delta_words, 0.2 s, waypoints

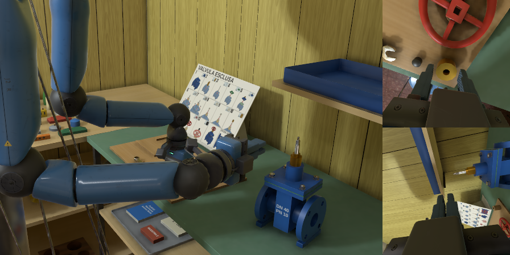R 161 406 921, 69 0 72, 0 100 0, 7. L -30 672 1238, 0 100 0, 74 0 -67, 49. Base. Camera 1497, 1 37 93, 100 -2 0

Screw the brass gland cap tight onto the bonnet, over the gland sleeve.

R right 0 open 2 L left 1 down 11 tipaway 0 B500500500
